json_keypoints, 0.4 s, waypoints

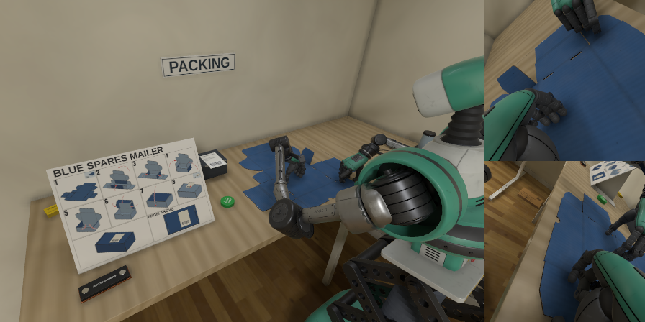R 387 -173 799, 2 9 -100, 19 98 9, 30, tips 16 15 107, 16 77 107, 6 44 74, -10 41 66, -21 39 60. L 524 29 817, 2 0 -100, -8 100 0, 69, tips 15 -5 124, 21 -91 125, 5 -88 124, -12 -91 122, -28 -92 108. Base. Camera -102 737 1456, 70 -48 -52, -55 -83 3
{"right": {"points": [384.4, -183.3, 918.9, 382.6, -197.3, 797.1, 392.0, -148.0, 801.7], "thumb": [16.3, 15.1, 107.2], "index": [16.1, 77.1, 107.4], "middle": [5.9, 43.7, 74.5], "ring": [-9.6, 40.7, 66.4], "little": [-21.0, 38.9, 59.7]}, "left": {"points": [522.2, 28.1, 936.7, 520.7, 72.9, 816.8, 527.6, -15.7, 816.6], "thumb": [15.4, -5.4, 124.4], "index": [21.2, -90.9, 124.9], "middle": [4.5, -87.6, 124.4], "ring": [-12.4, -91.2, 121.6], "little": [-27.9, -92.4, 108.1]}, "base": [0.0, 0.0, 0.000]}

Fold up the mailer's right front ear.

{"right": {"points": [386.5, -179.3, 926.1, 384.8, -190.8, 804.3, 393.7, -144.2, 809.2], "thumb": [15.3, 17.9, 106.3], "index": [15.5, 77.2, 107.7], "middle": [6.0, 43.7, 74.7], "ring": [-9.6, 39.8, 66.3], "little": [-21.1, 38.1, 60.1]}, "left": {"points": [523.4, 30.4, 917.0, 520.3, 77.6, 797.8, 527.4, -13.1, 796.3], "thumb": [15.4, -3.9, 124.6], "index": [21.2, -89.4, 126.0], "middle": [4.5, -89.4, 124.7], "ring": [-12.4, -91.7, 121.6], "little": [-28.0, -92.3, 107.8]}, "base": [0.0, 0.3, 0.000]}
